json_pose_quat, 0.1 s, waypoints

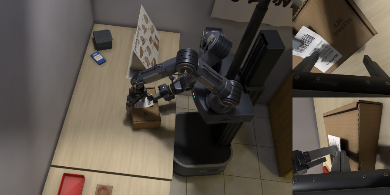R 421 59 95, 82 4 -57, -57 -3 -82, 0. L 518 102 97, 4 4 -100, 73 68 5, 110. Base. Camera 616 1029 1485, -9 -57 -81, -99 8 6
{"right": {"position": [0.421, 0.059, 0.095], "rotation": [0.334, -0.642, 0.612, -0.318], "gripper": 0.000}, "left": {"position": [0.518, 0.102, 0.097], "rotation": [0.010, 0.400, 0.916, 0.024], "gripper": 0.110}, "base": [0.000, 0.000, 0.000]}

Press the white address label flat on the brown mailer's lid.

{"right": {"position": [0.422, 0.058, 0.096], "rotation": [0.334, -0.643, 0.612, -0.317], "gripper": 0.010}, "left": {"position": [0.516, 0.102, 0.084], "rotation": [0.005, 0.396, 0.918, 0.022]}}
